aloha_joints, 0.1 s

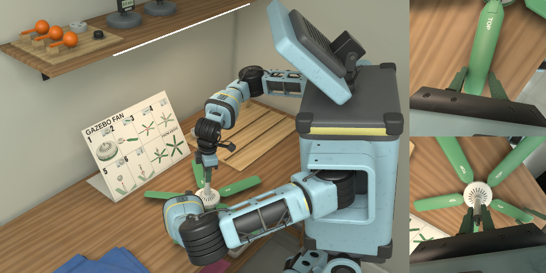R joints 91 19 -97 97 -101 82 -133, 421 -39 131, 0 -1 -100, -53 85 -1, 17. L joints 88 41 -113 99 -102 41 -35, 440 156 27, 11 -33 -94, -99 8 -14, 48. Torso joints 505. Base. Camera 81 1058 1098, 25 -79 -57, -95 -31 0
[1.534, 0.716, -1.972, 1.726, -1.779, 0.723, -0.608, 0.44, 1.585, 0.325, -1.687, 1.688, -1.758, 1.427, -2.317, 0.15, 0.505, 0.000, 0.000, 0.000]

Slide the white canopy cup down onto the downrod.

[1.534, 0.716, -1.972, 1.726, -1.779, 0.723, -0.608, 0.44, 1.562, 0.328, -1.659, 1.692, -1.783, 1.450, -1.851, 0.00, 0.506, 0.000, 0.000, 0.000]
